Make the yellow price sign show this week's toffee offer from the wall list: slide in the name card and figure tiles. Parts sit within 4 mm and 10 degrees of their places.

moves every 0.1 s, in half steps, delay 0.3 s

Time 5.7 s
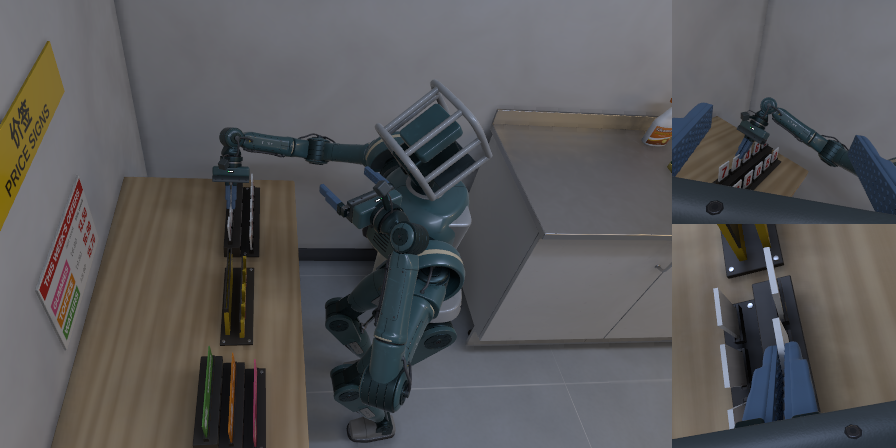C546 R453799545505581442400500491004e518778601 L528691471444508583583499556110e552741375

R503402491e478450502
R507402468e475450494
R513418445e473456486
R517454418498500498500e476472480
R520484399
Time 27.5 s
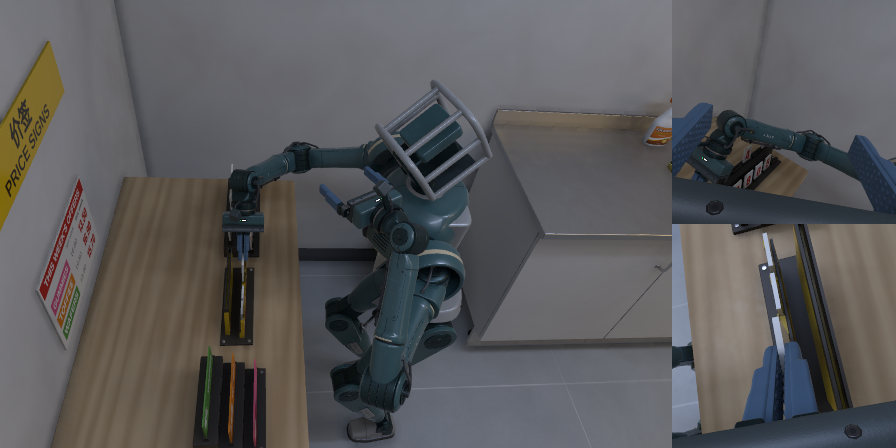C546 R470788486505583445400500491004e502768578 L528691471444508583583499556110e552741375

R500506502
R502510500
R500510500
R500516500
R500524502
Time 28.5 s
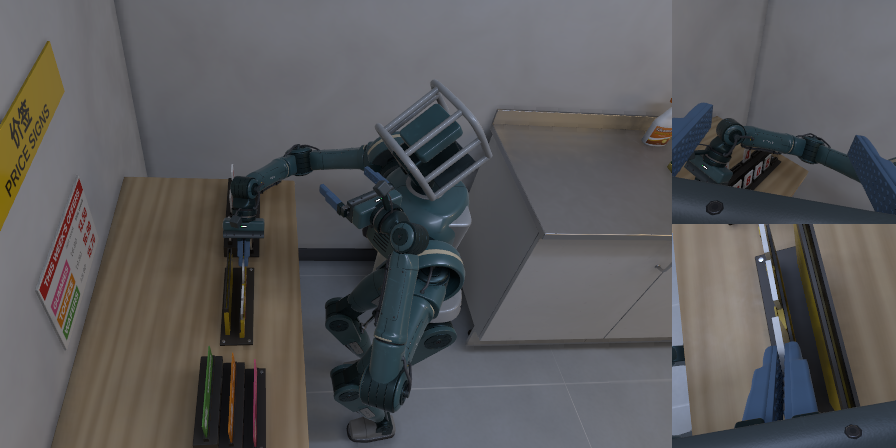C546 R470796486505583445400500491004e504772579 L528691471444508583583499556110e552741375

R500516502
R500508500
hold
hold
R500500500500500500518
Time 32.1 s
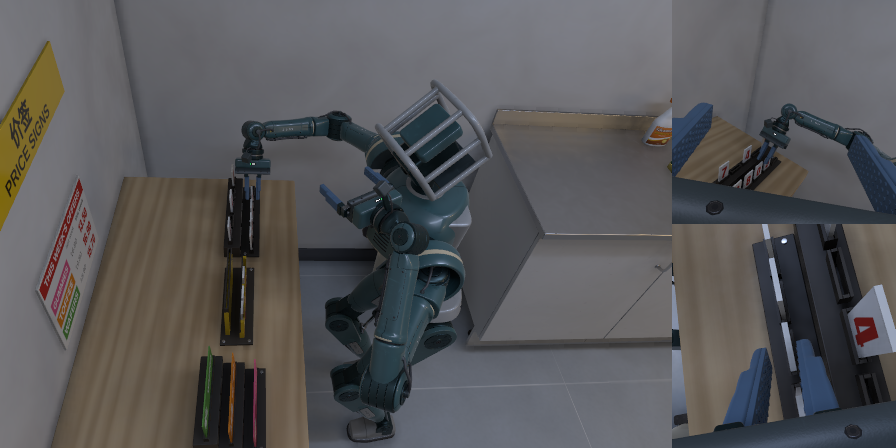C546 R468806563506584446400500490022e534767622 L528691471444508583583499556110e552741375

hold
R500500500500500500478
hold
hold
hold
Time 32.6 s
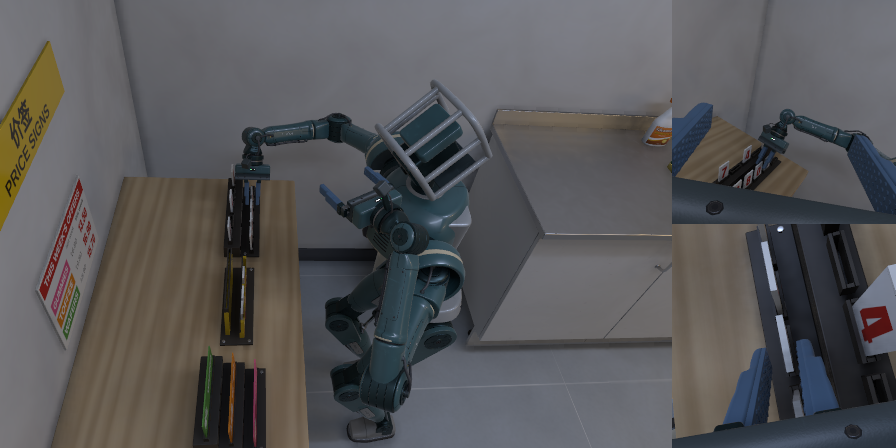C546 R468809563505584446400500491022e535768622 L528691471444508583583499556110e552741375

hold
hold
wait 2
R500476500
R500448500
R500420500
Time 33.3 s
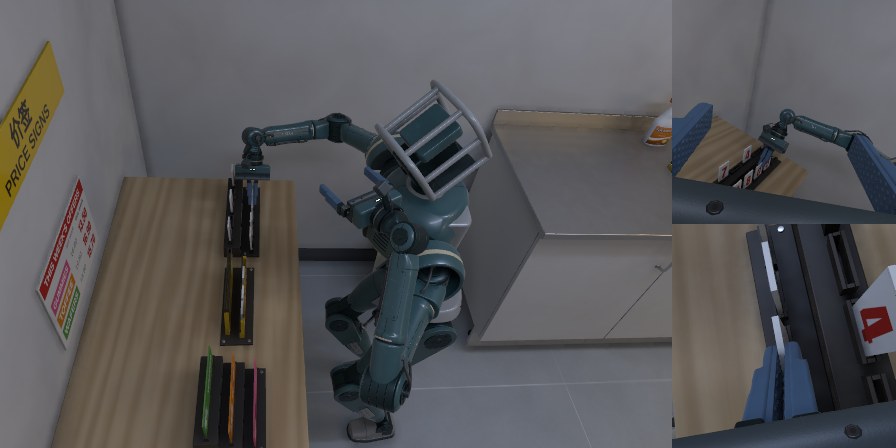C546 R468809563505584446400500491004e535768622 L528691471444508583583499556110e552741375

R501406496
R500408476
R500420451
R501452423
R500482405
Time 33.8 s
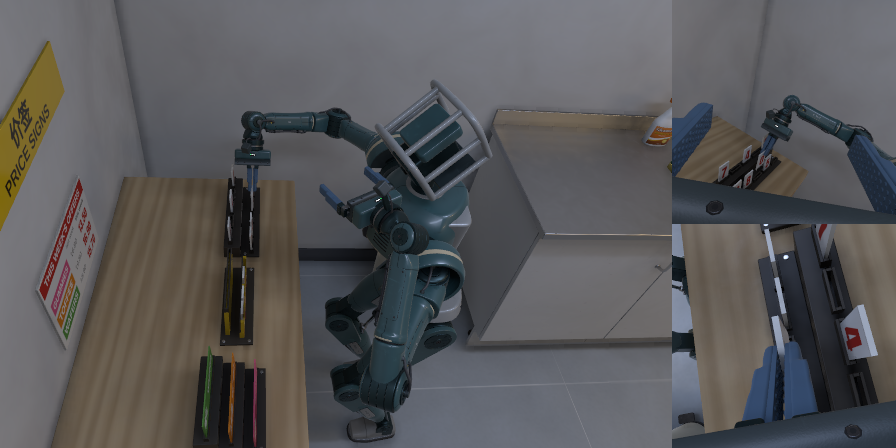C546 R468789561505584446400500491004e531762622 L528691471444508583583499556110e552741375

R500502394
R499506397
R500508394
R500506394
R500506394
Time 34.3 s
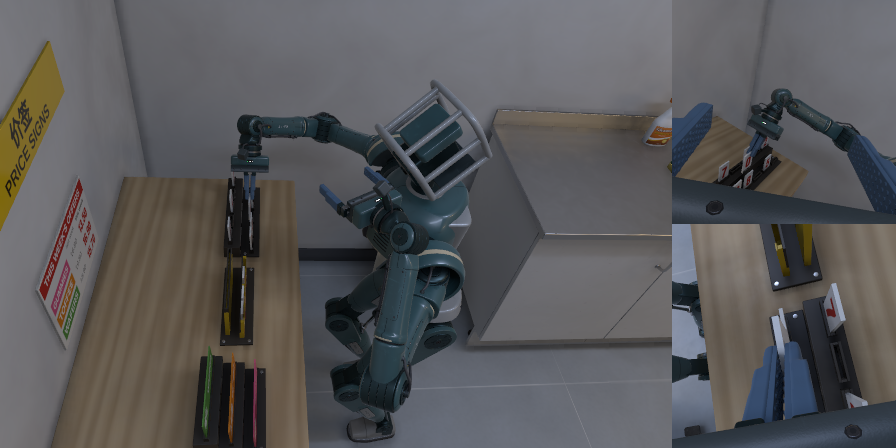C546 R468783536505584446400500491004e519764611 L528691471444508583583499556110e552741375

R501508396
R500510403
R500510415
R500510439
R500510464
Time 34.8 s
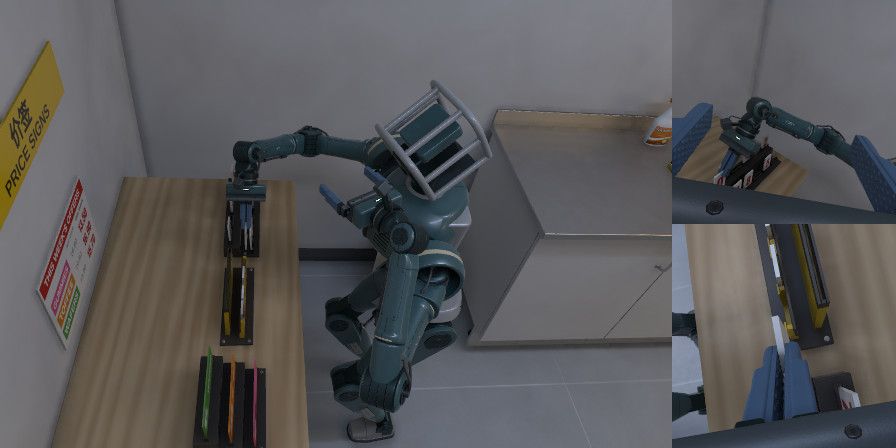C546 R469786508505584446400500491004e508767594 L528691471444508583583499556110e552741375

R499508484
R499504496
hold
hold
R500504502
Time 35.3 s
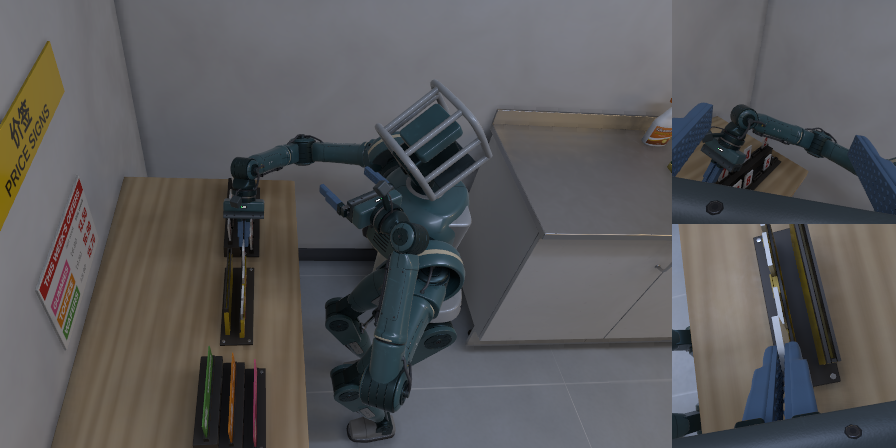C546 R469788499505584446400500491004e505767587 L528691471444508583583499556110e552741375

R500508502
R500508502
R500510500
R500518500
R500524500
R500532502
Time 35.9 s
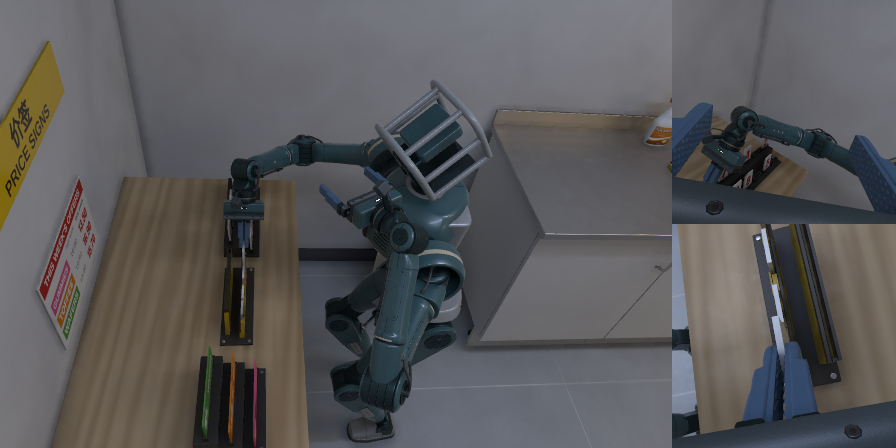C546 R469789499505584446400500491004e506768588 L528691471444508583583499556110e552741375

R500538502
R500540500
R500536500
R500526500
R500518502
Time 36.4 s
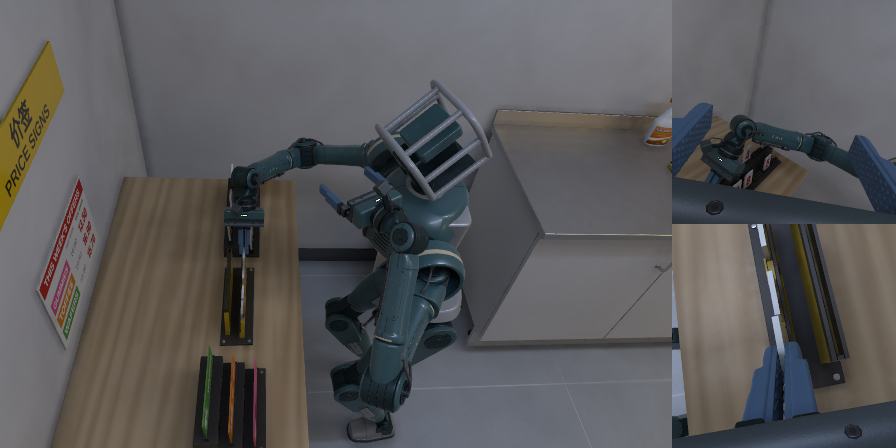C546 R469798499505584446400500491004e508772589 L528691471444508583583499556110e552741375

hold
R500502500
hold
hold
R500500500500500500518
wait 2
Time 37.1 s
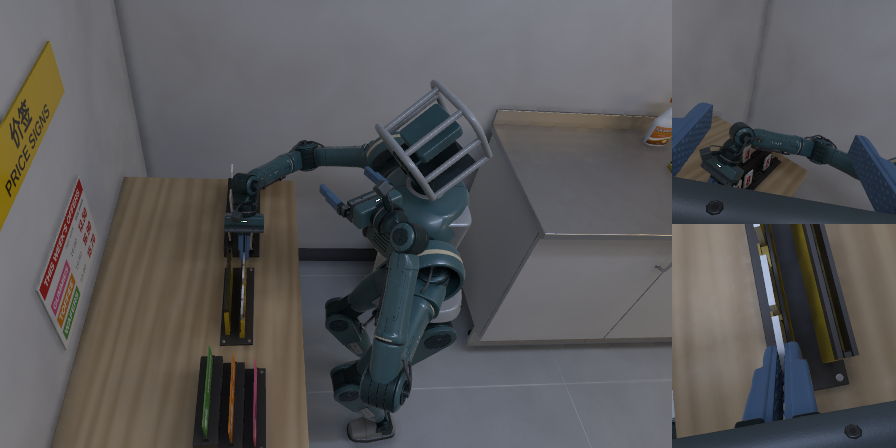C546 R469802499505584446400500491004e509774589 L528691471444508583583499556110e552741375

hold
hold
hold
R500480500 L482514487494500499460
R501456504 L459528474488502498460
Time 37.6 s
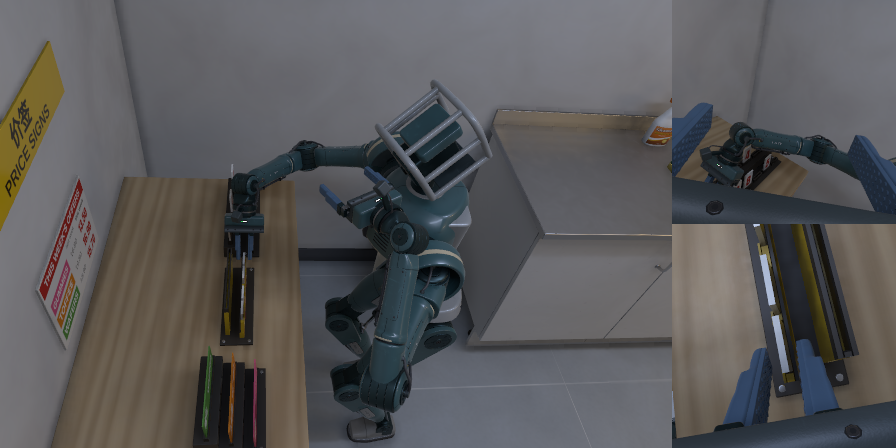C546 R469802499505584446400500491022e509774589 L528691471444508583583499556110e552741375

R506438521 L438544460483502495460
R514432544 L427556453479502493460
R520440568 L425566450477504494460
R524456581 L427570449477504494460
R527466589 L428574447476504492460
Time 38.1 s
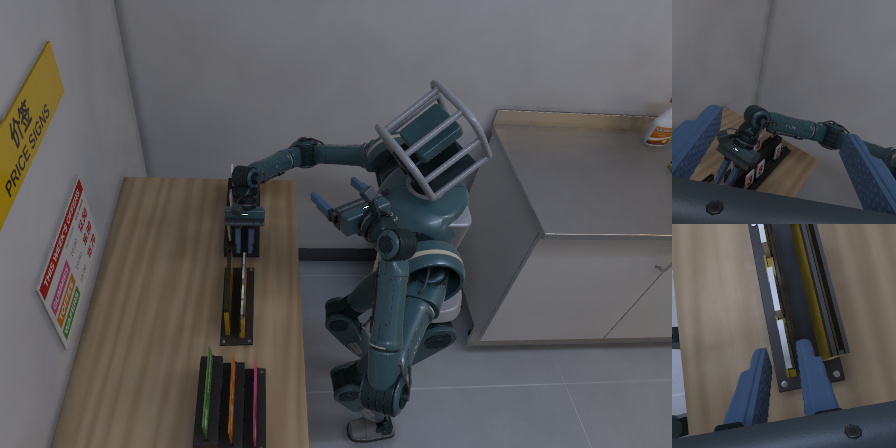C546 R470792502505584446400500491022e508769593 L518698464445517582583502555087e554749374

R527474589 L433576448476506492460
R524480581 L439580449476508492467
R520482572 L443582449476508492500
R517486552 L445584448476508492500
R512492535 L447586448476510492500
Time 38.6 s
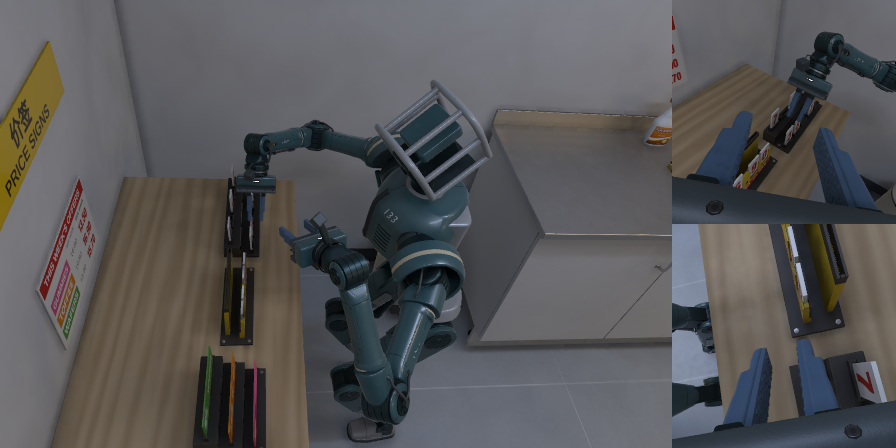C546 R476782525504584446400500491022e519764610 L499717450452538579587508549042e556757375

R505498515 L453588449478512491500
L457592448478512491500
R500500500 L461592448478512491500
L465594447478514490500
L469594446480514489500
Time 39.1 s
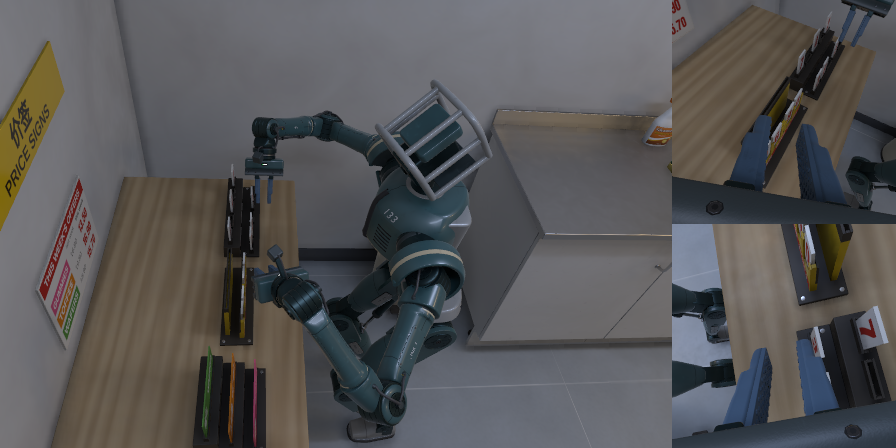C546 R479779535505584446400500491022e524763616 L484741436463557573592510538022e554762376

L473594446480514491500
L477596445482516491500
L481594446482518489500
L485590448484516489500
L490580453486514490500
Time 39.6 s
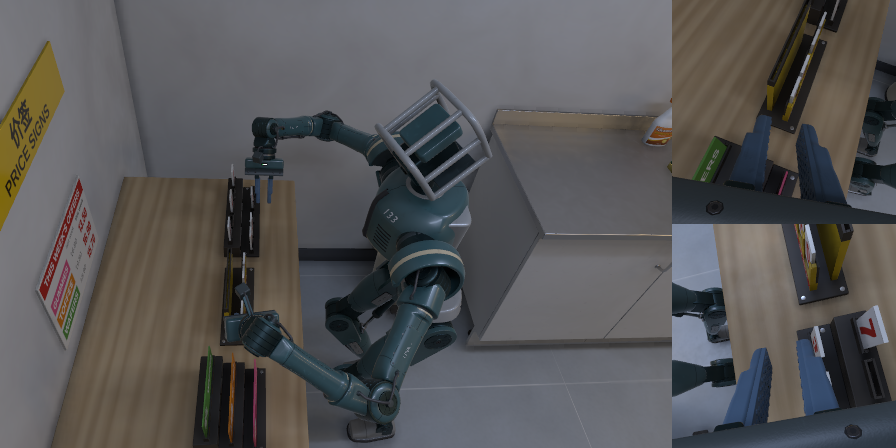C546 R479779535505584446400500491022e524763616 L476766422479573565597507524022e551765379

L496560464489512494500
L498538476493508495500
L500518488
hold
L500500500
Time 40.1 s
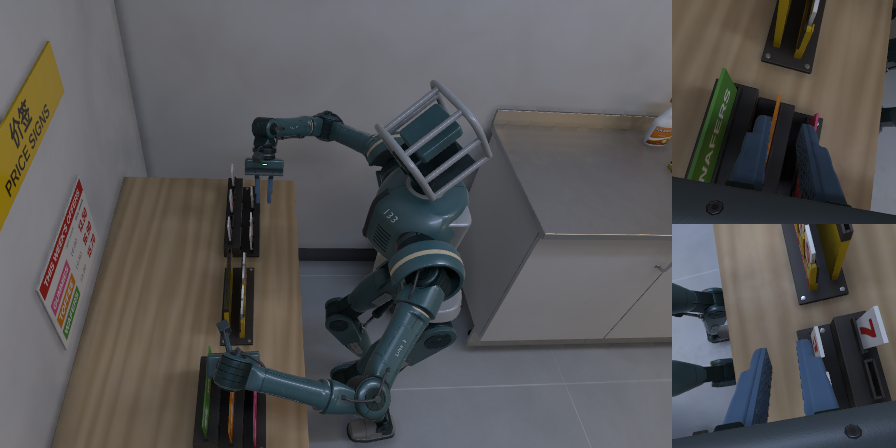C546 R479779535505584446400500491022e524763616 L473787410494581558600501509022e547767381

hold
L498502500
L498516502
L497530505498502500500
L497544507
L497550505
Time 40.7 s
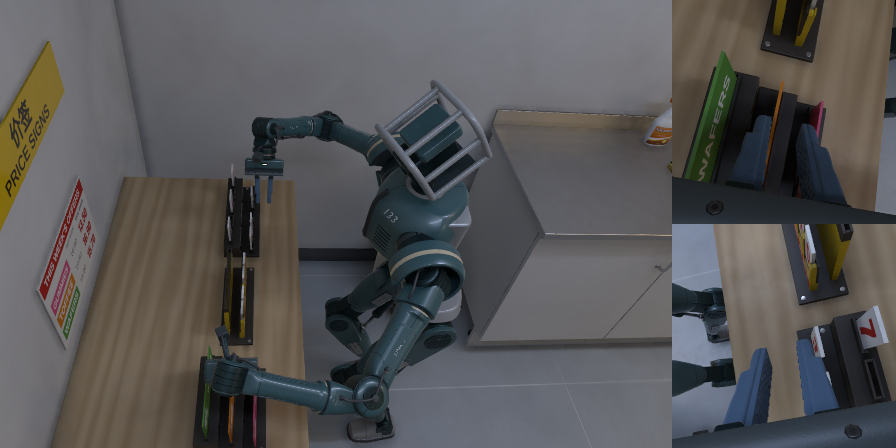C546 R479779535505584446400500491022e524763616 L472789409495582557600500509022e547767382

L498542502
L498528502
L500512502
L500504500
hold
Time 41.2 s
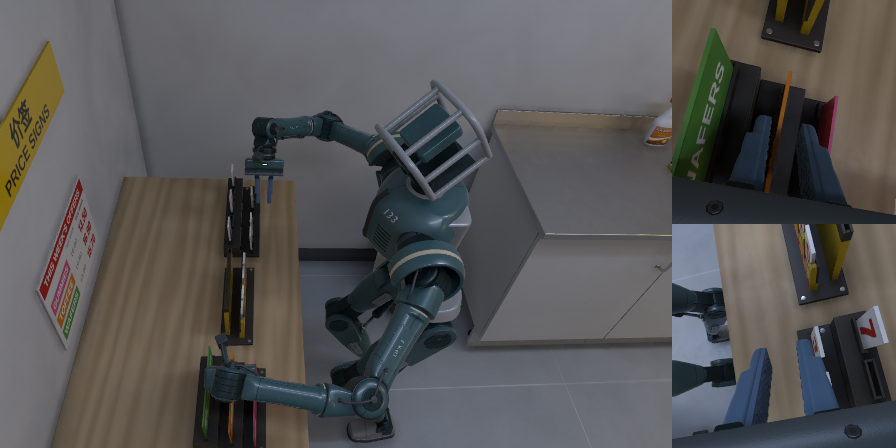C546 R479779535505584446400500491022e524763616 L472800410495582556600500508022e548771382

L500500500500500502478
hold
hold
hold
hold
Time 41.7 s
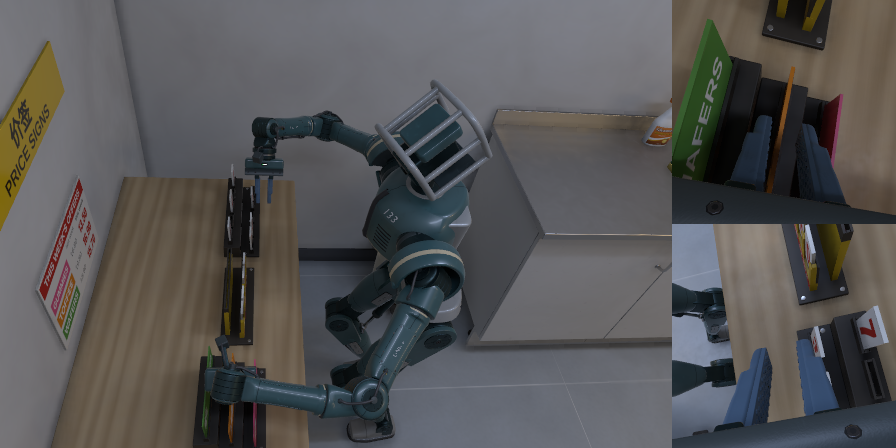C546 R479779535505584446400500491022e524763616 L472801410495582557600501508013e548771382

hold
L500476500
L498450502
L498426512
L496414527
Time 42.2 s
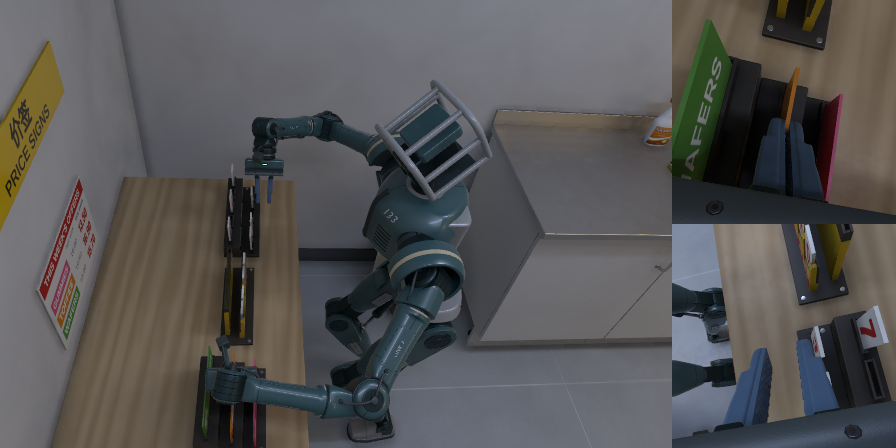C546 R479779535505584446400500491022e524763616 L472799410495582557600501508002e548771382

L492422550e474468504
L488436573
L485456590
L484472596
L484484598
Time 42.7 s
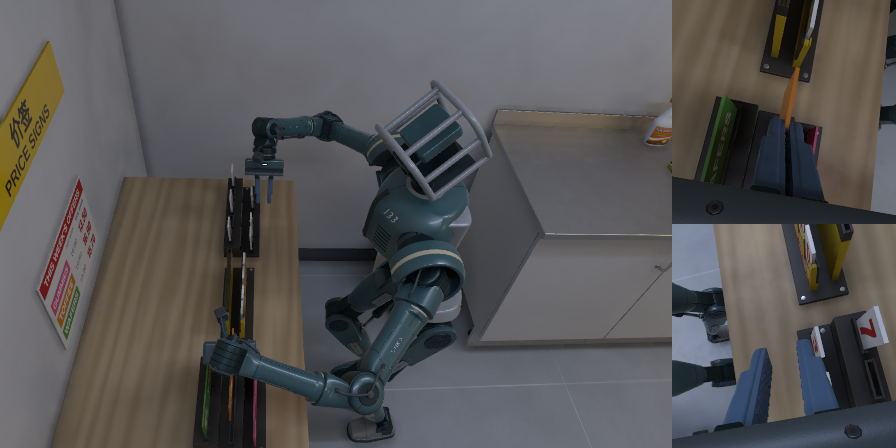C546 R479779535505584446400500491022e524763616 L470779420495582556600501508002e542764383

L482490600500498500500
L482496600
L483496602
L482498600
L483498602
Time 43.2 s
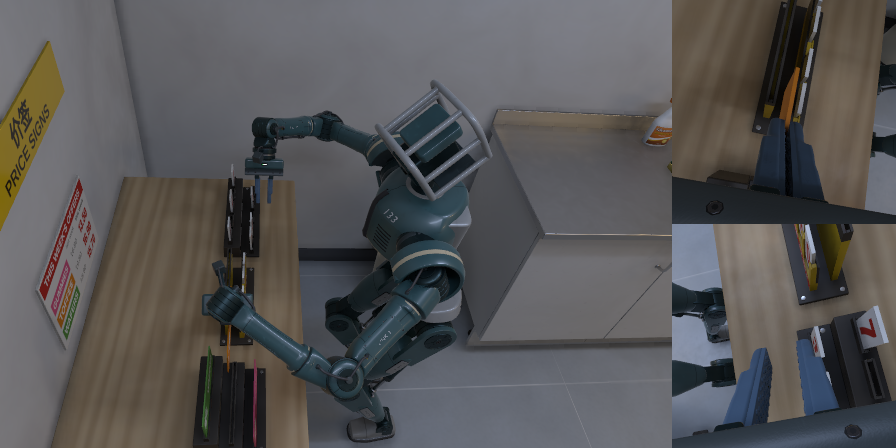C546 R479779535505584446400500491022e524763616 L465775447495583556600500509002e531764393

L485498602
L484498598
L485500592
L485504582
L490506559
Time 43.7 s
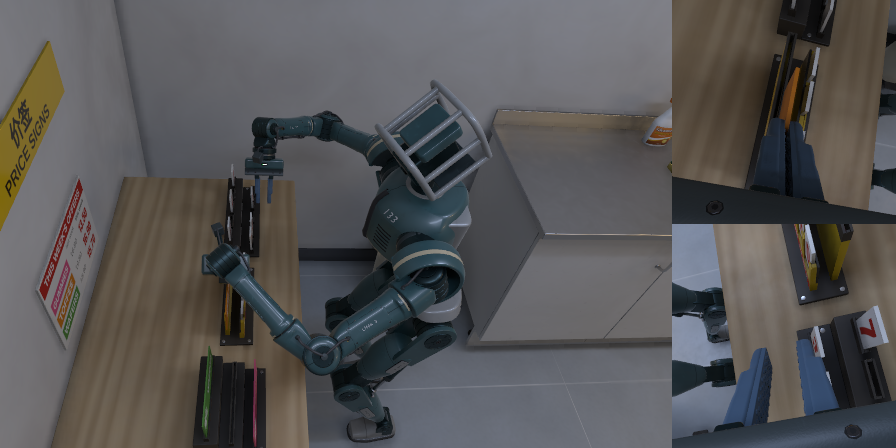C546 R479779535505584446400500491022e524763616 L461774475495583556600500509002e520764407

L494506536
L499506516
L499502504
hold
hold
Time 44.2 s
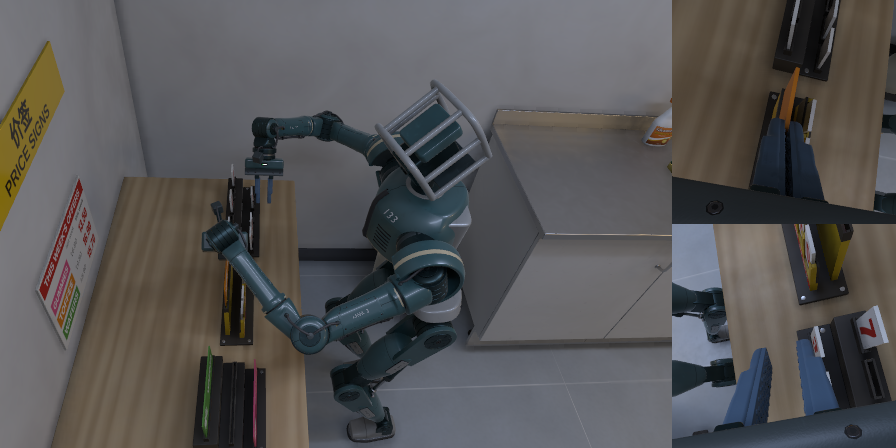C546 R479779535505584446400500491022e524763616 L459776489495582556600500509002e515763416

L502502500
L502506500502502500500
L502510500
L500510500
L500508500
L500510500
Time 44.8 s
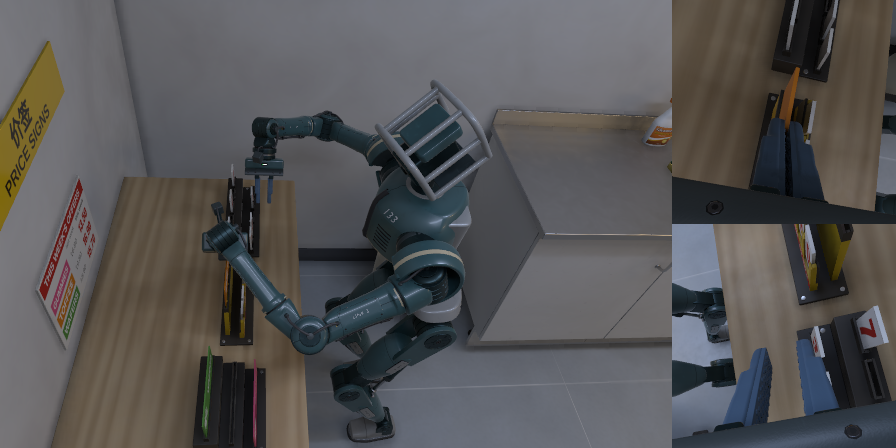C546 R479779535505584446400500491022e524763616 L459777489495582557600500508002e515764416

L500512500
L500514500
L500516500
L500514500
L500508500
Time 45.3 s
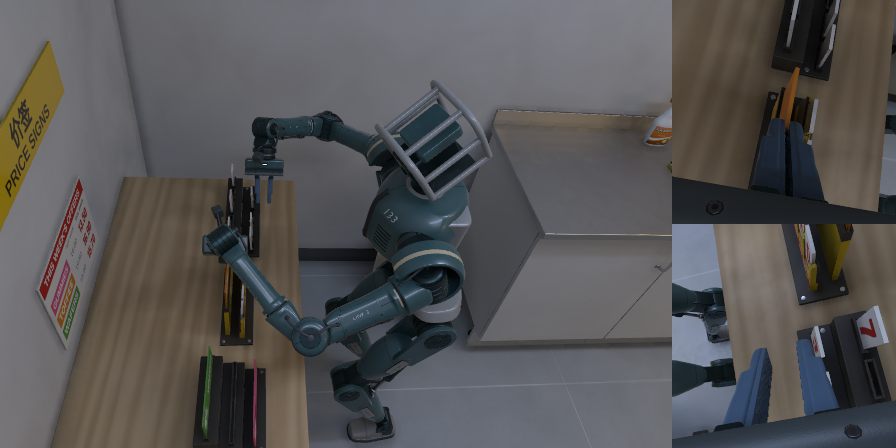C546 R479779535505584446400500491022e524763616 L459780489495582557600500508002e516766416

L500506500
hold
hold
L500502500500500500520
hold
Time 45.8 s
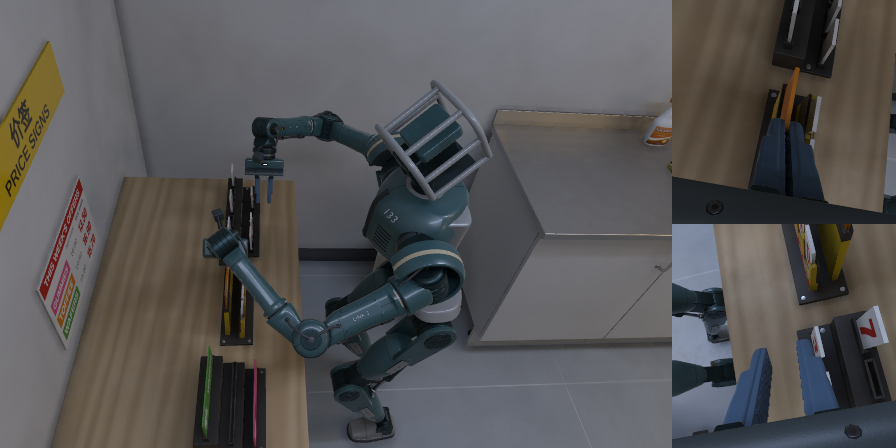C546 R479779535505584446400500491022e524763616 L459782489495582557600500508002e516767415

hold
hold
hold
hold
hold
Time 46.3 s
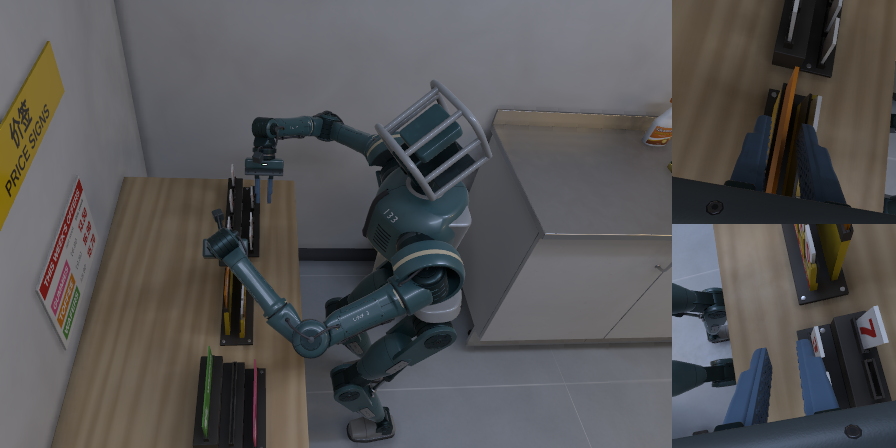C546 R479779535505584446400500491022e524763616 L459782489495582557600500508022e516767415

L502474500e497494505
L505450495
L525436480
L548436461502500502500
L566450446505500505500
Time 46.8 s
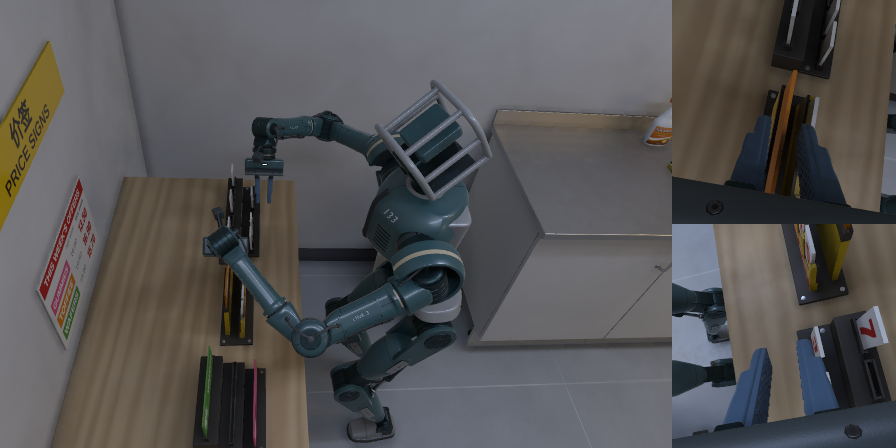C546 R479779535505584446400500491022e524763616 L459777489495582557600500508022e516765416

L577468438507500507500
L580480436509502507500
L580484436509502507500
L575486441509502507500
L566488448509502507500
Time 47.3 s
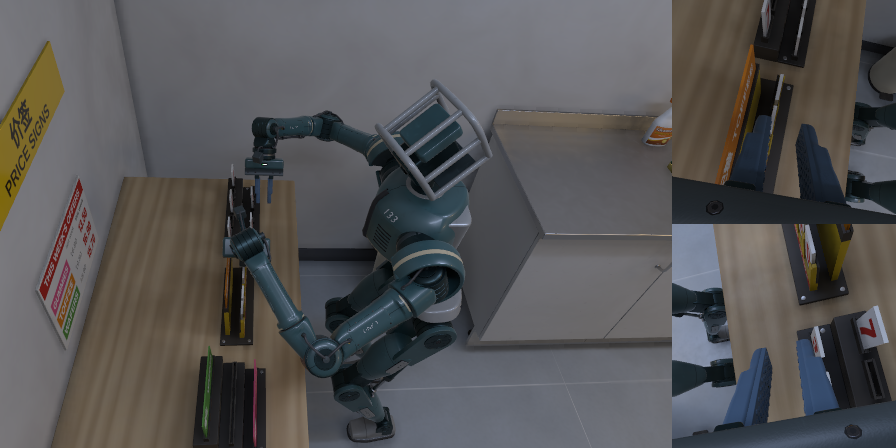C546 R479779535505584446400500491022e524763616 L477765475491579561600505508022e526766399

L548490461509502507500
L534494474509500507500
L516498489
L506500497
hold
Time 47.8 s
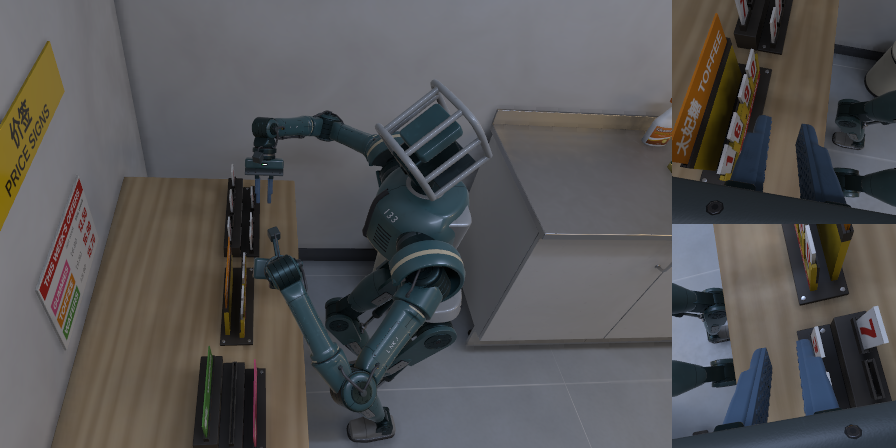C546 R479779535505584446400500491022e524763616 L493762462486573567599512508022e543768384

hold
hold
hold
hold
hold
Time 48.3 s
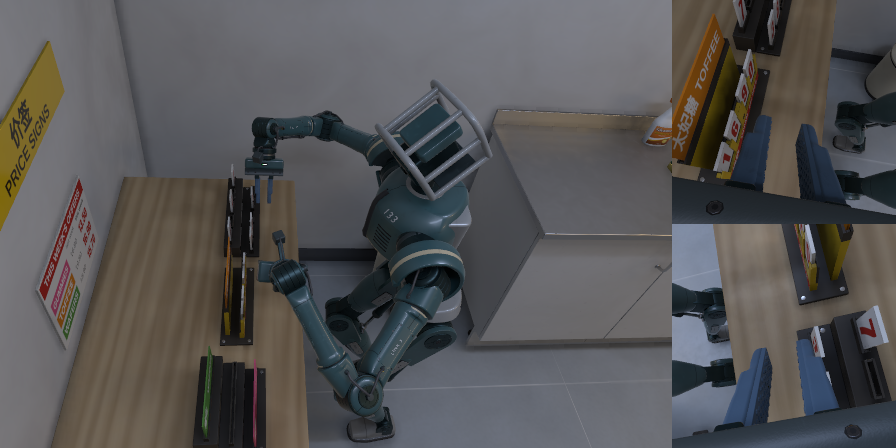C546 R479779535505584446400500491022e524763616 L493762462486572568599512508022e544769384

hold
hold
hold
hold
hold
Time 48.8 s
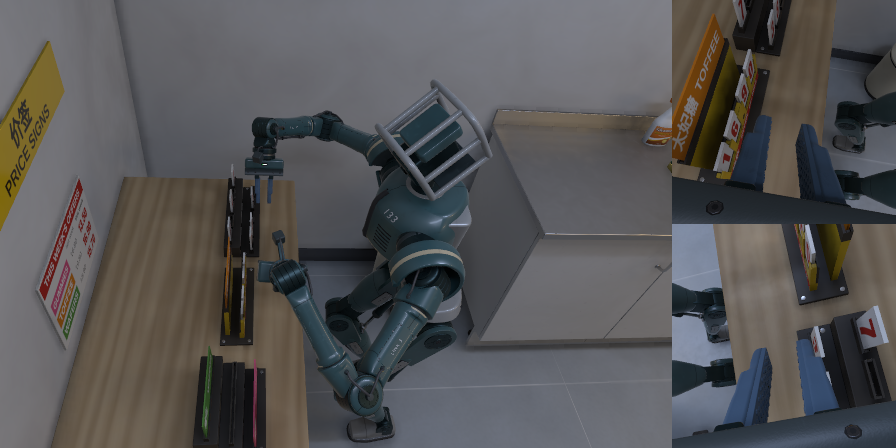C546 R479779535505584446400500491022e524763616 L493762462486572568599512508022e544769384

done
